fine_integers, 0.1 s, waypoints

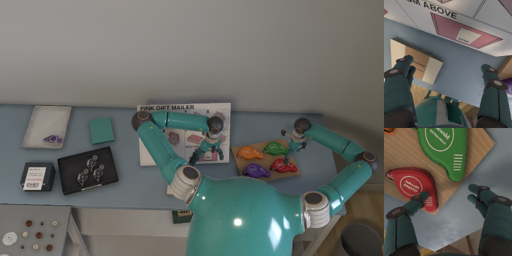R 497 -188 47, 4 -2 -100, 90 -44 5, 78, tips 0 -48 146, 12 47 147, -12 47 147. L 348 197 80, -12 7 -99, 50 -85 -12, 126, tips 0 75 145, 12 -74 147, -12 -74 147. Base. Camera -694 84 1652, 61 11 -79, 22 -98 3
49718,-18761,4692,26281,16458,422,7763,0,-4770,14587,1152,4664,14662,-1151,4742,14687,34801,19728,7962,-29298,-8074,1515,12610,0,7506,14526,1152,-7385,14674,-1151,-7358,14681,0,0,0

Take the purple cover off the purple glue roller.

49712,-18769,5690,26194,16373,515,7558,0,-4582,14672,1151,4744,14661,-1152,4706,14687,34580,19245,7915,-29287,-8144,1497,12610,0,7514,14523,1152,-7428,14703,-1152,-7426,14709,14,-37,0
